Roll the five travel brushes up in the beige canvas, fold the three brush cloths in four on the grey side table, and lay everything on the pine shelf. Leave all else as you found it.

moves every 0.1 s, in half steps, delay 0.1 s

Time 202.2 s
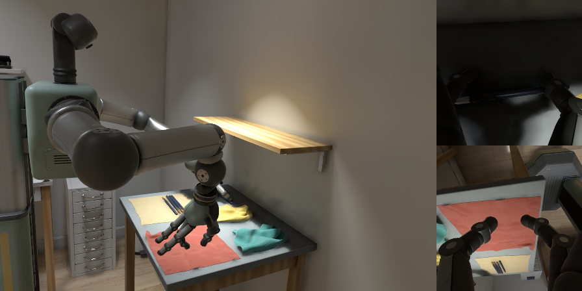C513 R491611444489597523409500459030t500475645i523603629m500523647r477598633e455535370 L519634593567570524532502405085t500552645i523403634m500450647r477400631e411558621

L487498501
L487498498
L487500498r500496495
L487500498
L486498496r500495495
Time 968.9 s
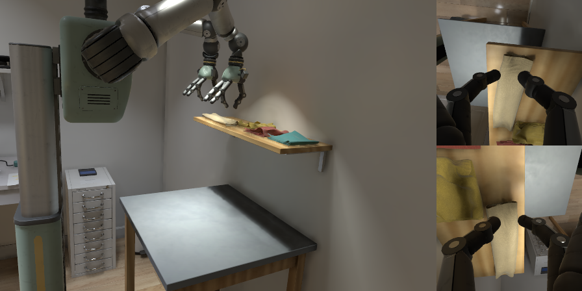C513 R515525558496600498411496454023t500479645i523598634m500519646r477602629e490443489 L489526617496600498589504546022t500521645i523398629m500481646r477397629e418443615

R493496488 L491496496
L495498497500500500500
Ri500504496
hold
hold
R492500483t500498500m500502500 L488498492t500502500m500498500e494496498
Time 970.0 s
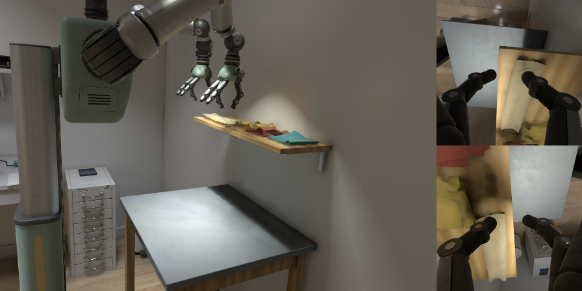C513 R511526549498600499411498454037t500472645i523599632m500527647r477602629e495439477 L481526615498600499589503546037t500528645i523398629m500473647r477397629e409443618

R479504445500500500500t500487500m500512500 L457502486501500498500t500513500m500488500
R479502445t500487500m500512500 L457502486t500513500m500488500
R479500445t500487500m500512500 L456500483t500513500m500488500
R477500444500500500500t500487500m500512500 L456500483t500513500m500488500
R477502444501500498500t500490500e507494452 L459500483t500510500m500491500e467506507
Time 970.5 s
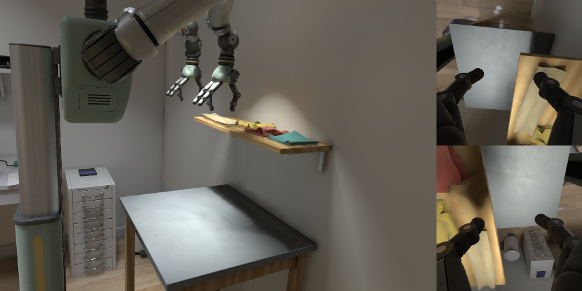C513 R505527535498600499411498454071t500455645i523602629m500544647r477602629e500438462 L470527612499600499589502546071t500545645i523398629m500456647r477397629e398446623

R477504447e504494454 L459502483500500500500e468506505
R477502447 L458502484501500498500
R479502445500500500500 L457502486
R477502447 L458500484
R477502447500500500500 L458502484e469508504
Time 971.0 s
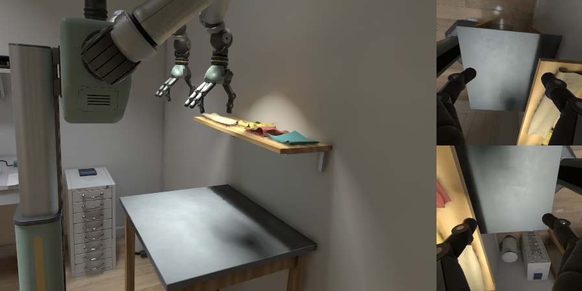C513 R499528521500600500411500454089t500446645i523603629m500552647r477602629e502436448 L458528608500600500589500546088t500554645i523398629m500448647r477397629e387449625

R480502451 L462502485e471502500
R484502456 L467500485500500500500e476502501
R487500465500500500500 L474500488e481502500
R489500476 L481500492e487500498
R494500487
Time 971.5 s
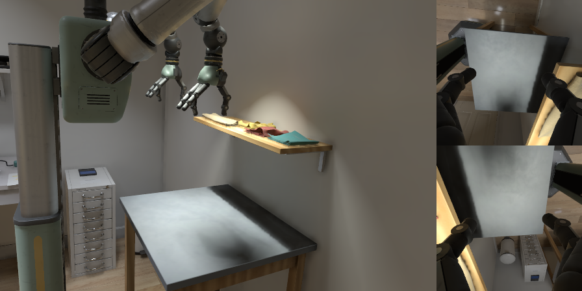C513 R495529509500600500411500454089t500446645i523603629m500552647r477602629e502437437 L449529605500600500589500546089t500554645i523398629m500448647r477397629e379451626

L497498498
hold
L498498496
hold
hold
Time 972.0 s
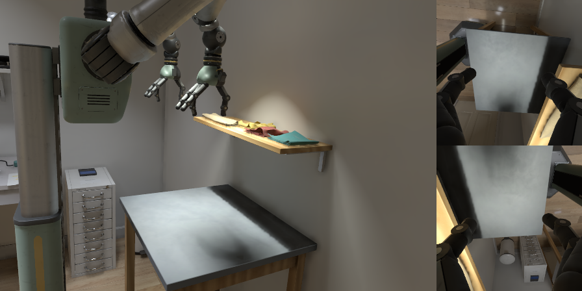C513 R494529508500600500411500454089t500446645i523603629m500552647r477602629e502437436 L448529605500600500589500546089t500554645i523398629m500448647r477397629e378451626

hold
R497498498
hold
hold
hold
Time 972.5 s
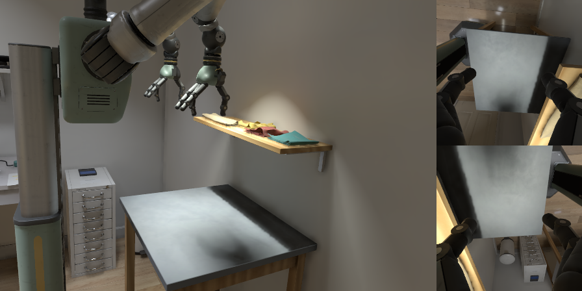C513 R494529508500600500411500454089t500446645i523603629m500552647r477602629e502437436 L448529605500600500589500546089t500554645i523398629m500448647r477397629e378451626

hold
hold
hold
hold
hold
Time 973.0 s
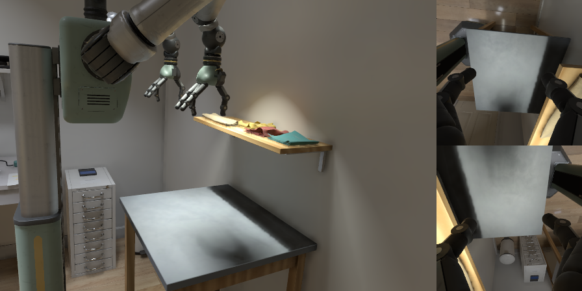C513 R494529508500600500411500454089t500446645i523603629m500552647r477602629e502437436 L448529605500600500589500546089t500554645i523398629m500448647r477397629e378451626

hold
hold
hold
hold
hold
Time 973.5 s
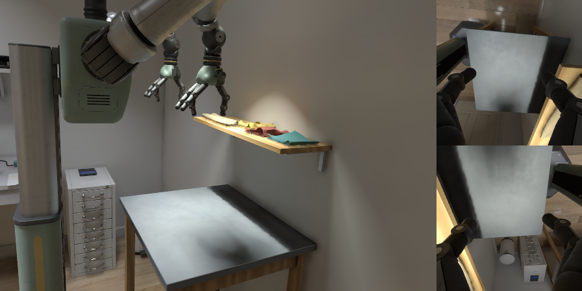C513 R494529508500600500411500454089t500446645i523603629m500552647r477602629e502437436 L448529605500600500589500546089t500554645i523398629m500448647r477397629e378451626

done
